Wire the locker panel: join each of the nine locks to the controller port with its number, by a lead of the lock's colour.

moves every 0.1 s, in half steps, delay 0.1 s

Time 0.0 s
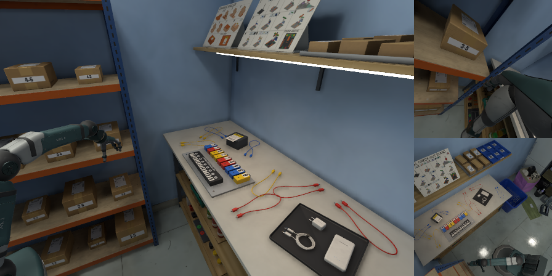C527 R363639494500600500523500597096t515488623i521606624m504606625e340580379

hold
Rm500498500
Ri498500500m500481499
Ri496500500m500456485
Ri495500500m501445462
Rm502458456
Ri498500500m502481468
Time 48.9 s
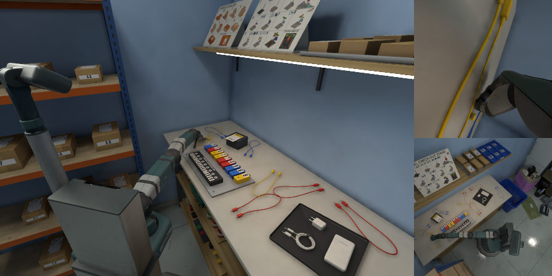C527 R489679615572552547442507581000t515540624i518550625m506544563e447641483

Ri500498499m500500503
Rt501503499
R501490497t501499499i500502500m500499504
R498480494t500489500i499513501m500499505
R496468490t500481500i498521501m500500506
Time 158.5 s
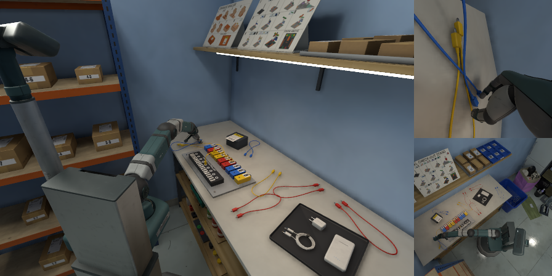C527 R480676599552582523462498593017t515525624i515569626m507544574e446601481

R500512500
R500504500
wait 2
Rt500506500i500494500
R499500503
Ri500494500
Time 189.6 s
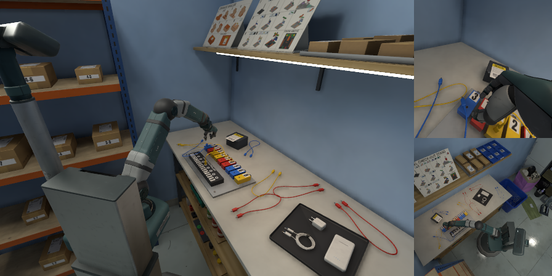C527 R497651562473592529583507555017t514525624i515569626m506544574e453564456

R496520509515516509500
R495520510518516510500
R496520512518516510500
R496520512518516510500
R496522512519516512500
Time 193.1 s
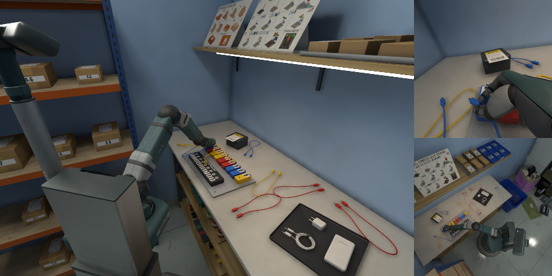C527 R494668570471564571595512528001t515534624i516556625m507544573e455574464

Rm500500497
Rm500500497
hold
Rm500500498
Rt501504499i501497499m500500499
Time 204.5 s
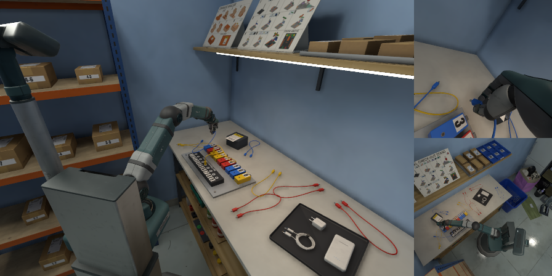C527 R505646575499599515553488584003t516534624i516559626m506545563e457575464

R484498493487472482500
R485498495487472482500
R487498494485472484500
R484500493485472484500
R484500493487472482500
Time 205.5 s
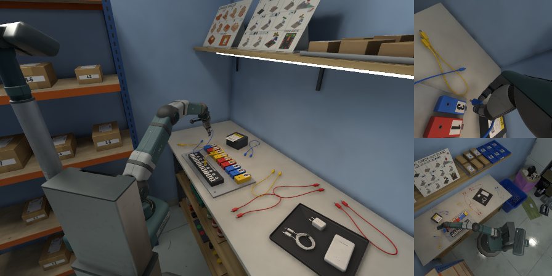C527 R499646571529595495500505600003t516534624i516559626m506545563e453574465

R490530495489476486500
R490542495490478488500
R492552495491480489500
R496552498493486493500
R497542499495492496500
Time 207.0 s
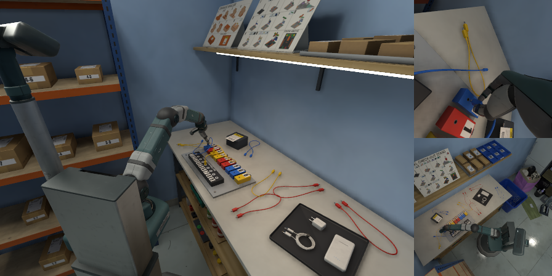C527 R495662569544589494475518595003t516535624i516559626m506545563e452578468

R499508498
R498508501
R498508501
R496508498501494494500
R494506494506484487500t500508497i501492497
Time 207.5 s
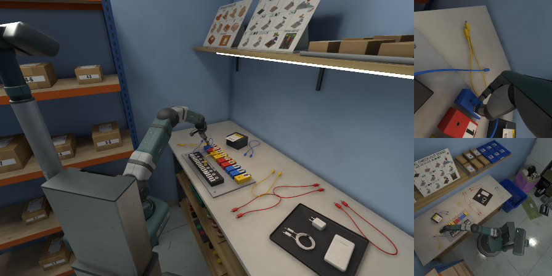C527 R495664569544589495475518595002t516535624i516559625m506545563e452579469

R494504494508480483500t501510497i502490497m500500499
R491506494509478480500t501511496i502488496
R491506494508478479500t501513496i502487496
R493506493508480479500t501514495i502485494
R494506494507484484500t501515495i503484494
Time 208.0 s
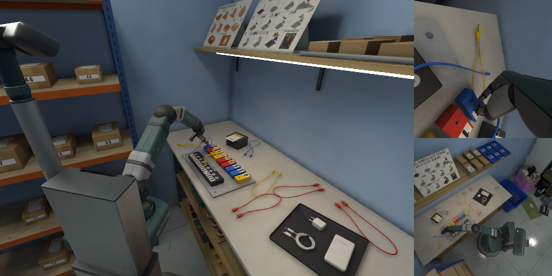C527 R494664569556582508463517591001t516536624i516558625m506545563e450573466

R492506498502492492500
R493506497
R495504496
R501504494500500500500
R506504494
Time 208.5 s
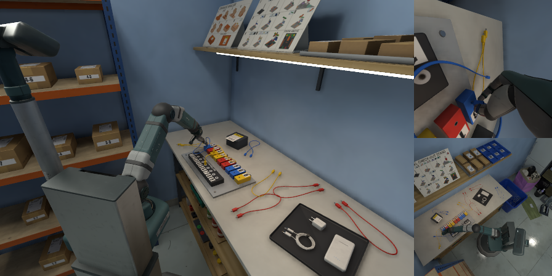C527 R492665568563576517456517588001t515536624i516558625m506545563e449571465

R508504497
R509506499
R507506500
hold
hold
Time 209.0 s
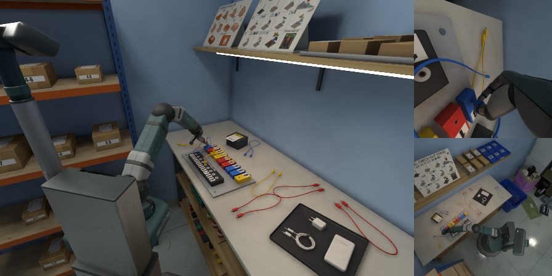C527 R493665568563576517456517588001t515536624i516558625m506545563e449571465

R503496498
R503486498499502503500
R506486498500506504500
R506490501501510509500t503510497i501490497
R504496502499510510500t502505498i500494498
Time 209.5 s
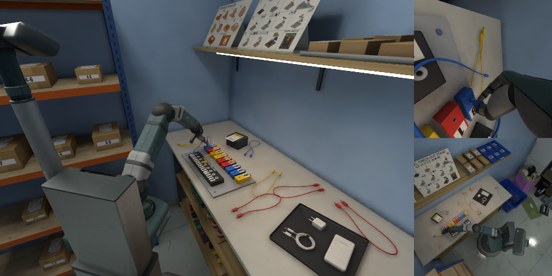C527 R493663568562577515458516589001t515536624i516558625m506545563e449571464

R504498502501510509500
R503498501502512511500
R502498503502512511500
R502498503501510509500
R504498502501510509500
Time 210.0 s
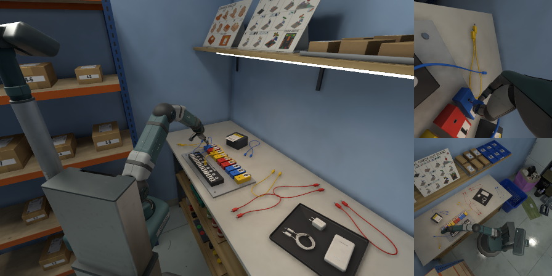C527 R494662568556582510466512593002t516535623i516558625m506545563e450572465

R504498502502512511500
R504498502502512511500
R503500501501512509500
R503500501501512509500
R504498502501512509500
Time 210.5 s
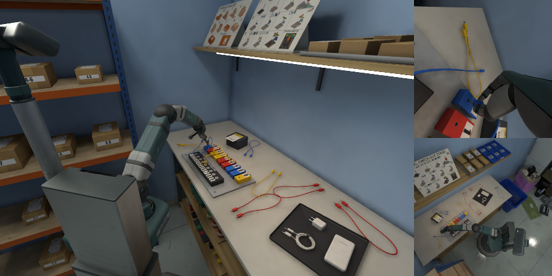C527 R494662569549587506474508596002t516535623i516558625m506545563e451573465

R504498502501510509500
R503500501500510507500
R503498501502508506500
hold
hold
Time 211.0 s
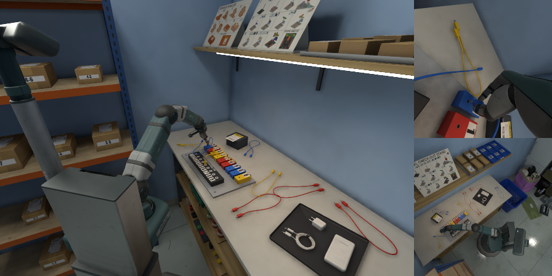C527 R495662569542591502484506599002t516535623i516558625m506545563e451574466

R500500500
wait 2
R501504502
R502506503
R502508503
R500508500
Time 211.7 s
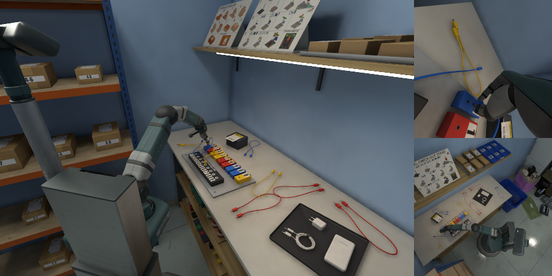C527 R495663569542591502484505599002t516535623i516558625m506545563e452575466

R499508498
R499508498
R498508501
R497510499499498498500
R495510496503490489500t500508498i501492497
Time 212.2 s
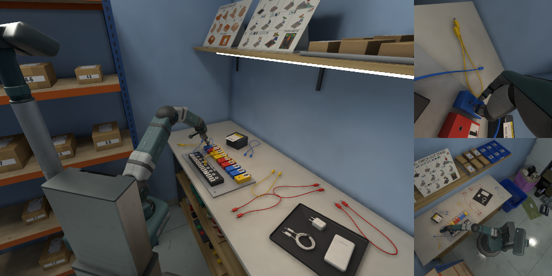C527 R495664569542591502484505599002t516535623i516558625m506545563e452575467

R492508495508480479500t501510498i502490497
R489506493511476472500t501511497i502489496
R490506495511476472500t501513496i502487496
R491508494510478470500t502514495i503485494
R491508494509480473500t502515495i503484494
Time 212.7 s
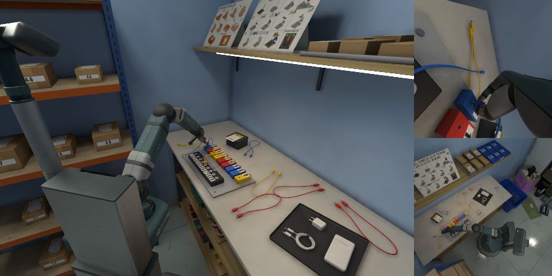C527 R494665569558579518467503594001t515536624i516558625m506545563e450572465

R491508496505486482500
R492508498
R493506497
R497506495
R501504494
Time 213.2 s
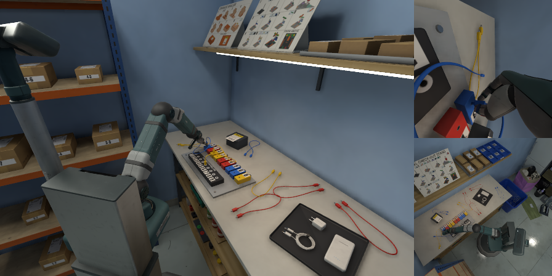C527 R492666568565572526460503591001t514536623i517558625m506545563e449570464

R506504494t505514495
R506506498
R507506503
hold
hold
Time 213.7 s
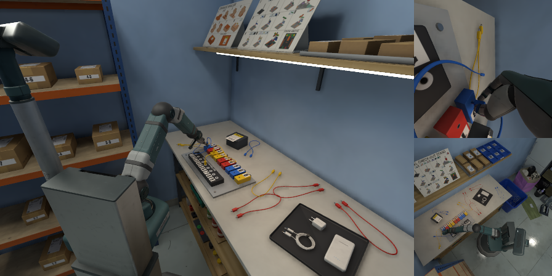C527 R493665568565571526460503592001t515536623i517558625m506545563e449570464

hold
hold
R503508498498500501500
R505508497
R504508500
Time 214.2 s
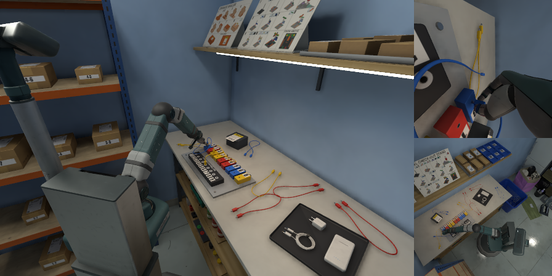C527 R493666568565571526460503592001t515536623i517558625m506545563e449571464

R504508502
R499508503
R493508500
R491508496
R491506494t506515495i502485494
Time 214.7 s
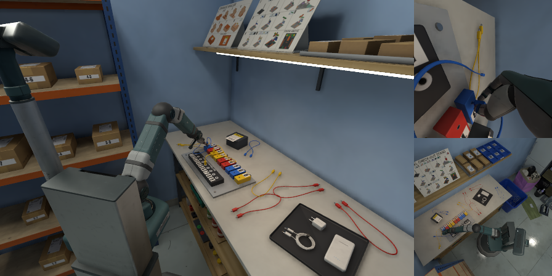C527 R493666569565572526460504591001t515536623i517558625m506545563e449571464

R495506492
R497506492
R503502493
R507502493t502515495
R511504495500502500500
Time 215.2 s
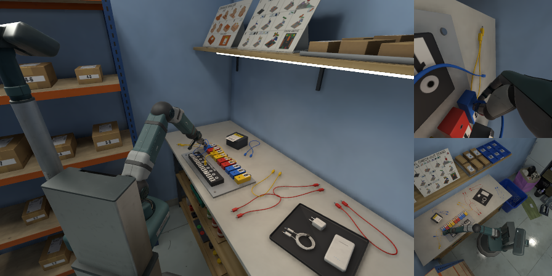C527 R492666567565572526460504591001t518536624i516558625m506545563e448570464

R512504497
R510504501t500514495
R507506503
R502506503
hold
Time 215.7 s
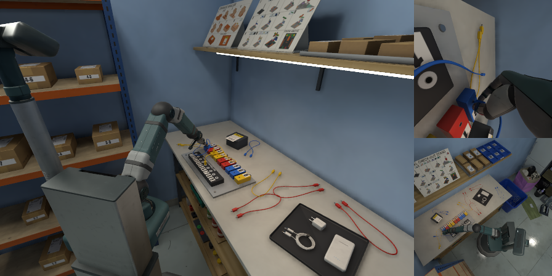C527 R493666567565572526460503592001t519536624i516558625m506545563e449570464

R501506502
hold
R503506501t499514495
hold
hold
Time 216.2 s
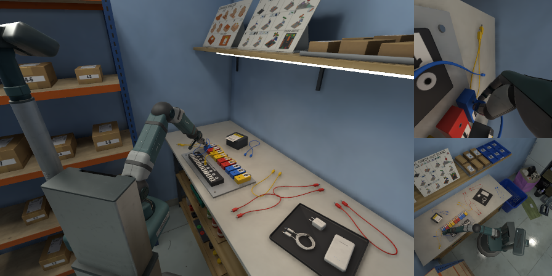C527 R493666567565572526460503592000t518536624i516559625m506545563e449570464

R508508502
R512508504
R513508501
R510508496
R503508493
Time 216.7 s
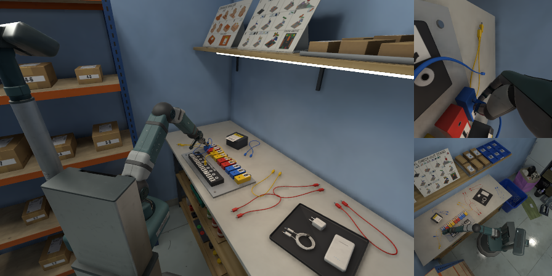C527 R494666568565571525460503592000t517536624i516559625m506545563e449571464

R499508491
R496508493
R492508495t499513495i503483494
R494506499
R497506502498498501500
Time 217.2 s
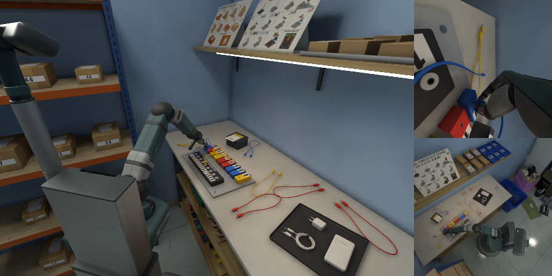C527 R492666567565572526460503592001t516537624i516559625m506545563e449570464

R499504506
R501504509
R505504508500500500500
R506504506
R507502500t505514495i502485494
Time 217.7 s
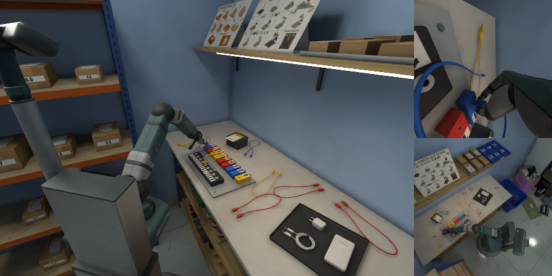C527 R492666569565572526460503591001t513536623i517558625m506545563e449571464

R508504497
R505504497
R504504495498502501500
hold
hold
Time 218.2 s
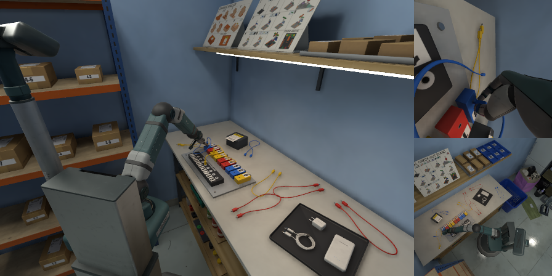C527 R493666568565572525460504592001t516536623i517559625m506545563e449571464

R502506499500500500500
hold
hold
R503496498
R503488498
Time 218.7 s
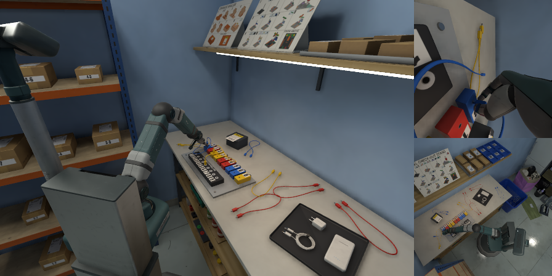C527 R493666568565572526460503592001t516536623i517558625m506545563e449571464

R503486501499504506500t501511496i501486495
R503488501499508510500t501506498i500492497
R504494502500508512500t501505499i500493498
R502496503500508512500i501494498
R501498502499510513500
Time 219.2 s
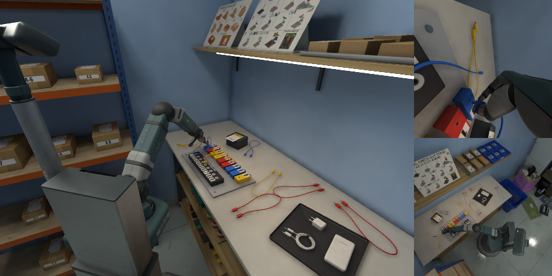C527 R494664568561576522465501594002t517535624i516558625m506545563e449570463

R503498501500510512500t500506498
R503498501499508510500
R501498502499508510500
R502498503500510512500
R504498502500510512500
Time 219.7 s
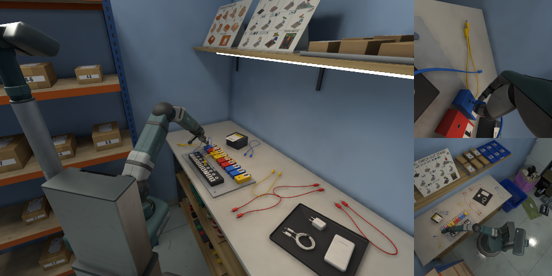C527 R494663568554583516473499596002t517535624i516559625m506545563e450570463

R503498501497510511500
R501498502497510511500
R501498502499510510500
R503498501499510510500
R503498501500508507500
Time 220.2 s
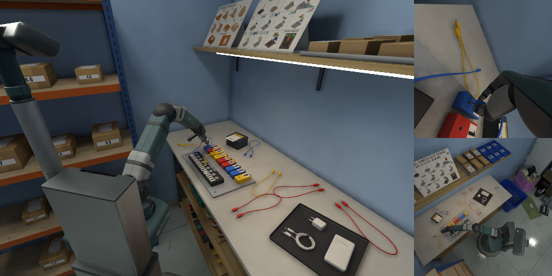C527 R494663568546588511483497598002t517535624i516559625m506545563e450571464

R503500501500506507500
hold
hold
R500498500t499506498
hold
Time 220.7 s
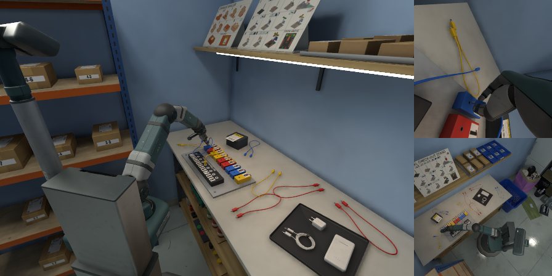C527 R494663569543590509487497599002t517535624i516559625m506545563e451572464

hold
R499500498
R498502497
hold
R499502498
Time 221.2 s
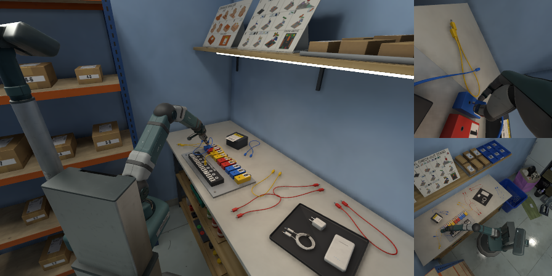C527 R494663568543590509486497599002t516535624i516559625m506545563e451572464

R499506498
R499508498
R500508500
R500508500
R500506500
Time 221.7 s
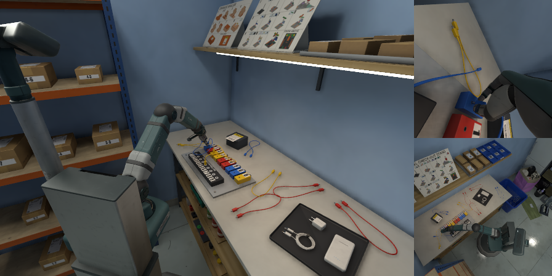C527 R494665568543590509486497599002t516535624i516559625m506545563e451572464

R500506500501498497500
R497508499501490490500
R496508498502482480500
R493508497503478475500t500507498i501491497
R492508495502476473500t501509498i502489497
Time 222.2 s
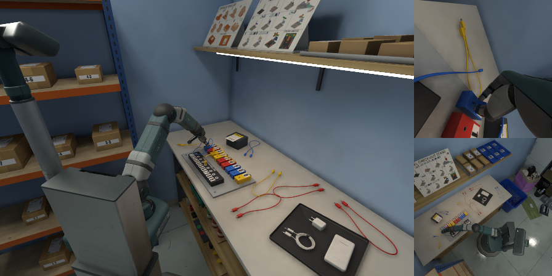C527 R494666568551585514477497597002t515535623i516559625m506545563e450572465

R492508495502478473500t501511497i502488496
R493508497501480476500t501512496i502486495
R493508497499486484500t502514495i503484494
R492506498
R493506497
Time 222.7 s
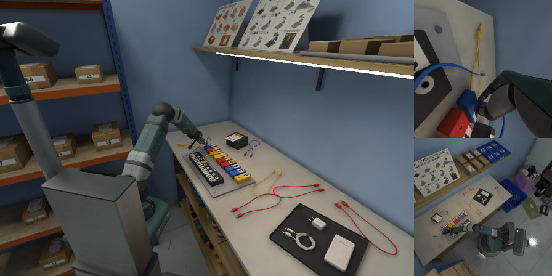C527 R492666568564573525461502592001t514536623i516558625m506545562e449570464

R497506495500500500500
R501504494
R506504494
R508504497
R508506502
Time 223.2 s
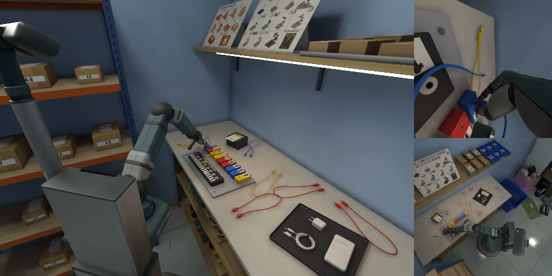C527 R492666567564573525461502592000t514536623i517559625m506545562e449570464

hold
Rt504513496
hold
hold
hold
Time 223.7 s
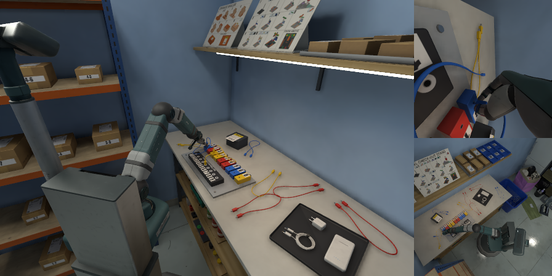C527 R493666568564573525461502592001t514536623i517559625m506545562e449570464

R502506499t504516494i502482493
R501506502
hold
R499506503
hold
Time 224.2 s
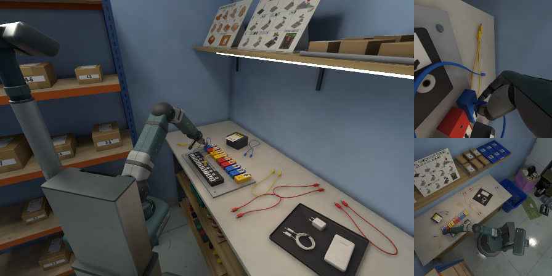C527 R493666568564573525461502592000t515536623i516558625m506545562e449571464

hold
hold
R504506500
R507506500t505515495i503483494
R507506503
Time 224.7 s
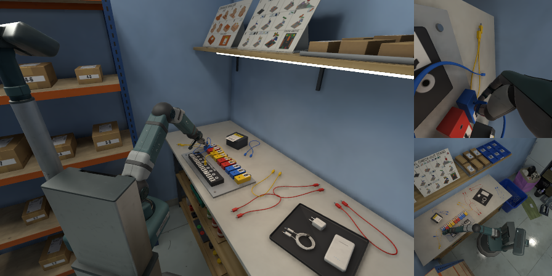C527 R493667568564573525461502592000t515536623i516558625m506545562e449571464

R503508505
R498508504
R492508503
R492506498t504515495i503485494
R492506495
